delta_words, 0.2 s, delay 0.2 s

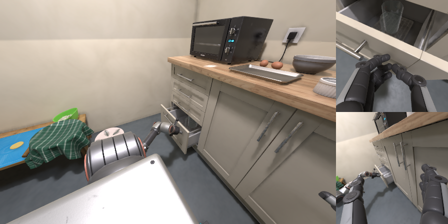R 412 296 88, -4 13 99, 98 19 1, 126, tips 0 -75 145, 23 74 147, 0 74 147, -23 74 147. L 94 694 716, 43 68 59, 81 0 -59, 0, tips 0 8 144, 23 -13 148, 0 -7 147, -23 -6 146. Base. Head 60 34. Camera 1083, 0 57 82, 100 0 0

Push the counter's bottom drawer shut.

R right 0 L right 73 away 40 tipaway 1 cw 4 tipright 1 open 1t500499500i500506498m500503499r500499500 B500500500
